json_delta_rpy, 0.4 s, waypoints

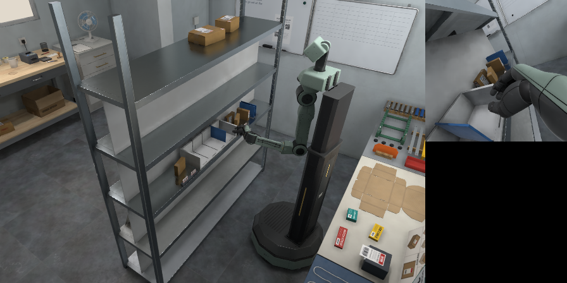R 556 93 108, 89 11 -43, 11 -99 -2, 16, tips 20 38 149, 31 74 150, 8 74 150, -13 48 79. Base. Camera -730 1636 1440, 57 -57 -58, -70 -71 1

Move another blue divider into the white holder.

{"arm": {"position": {"x": 26.6, "y": -157.7, "z": 19.9}, "rotation": {"roll": 1.2, "pitch": 7.1, "yaw": 1.6}, "grip": 0.15, "thumb": {"thumb_x": 0.0, "thumb_y": 0.1, "thumb_z": 0.0}, "index": {"index_x": 0.0, "index_y": 0.3, "index_z": 0.1}, "middle": {"middle_x": 0.0, "middle_y": 0.7, "middle_z": 0.0}, "ring": {"ring_x": -0.5, "ring_y": -0.5, "ring_z": 0.2}}}
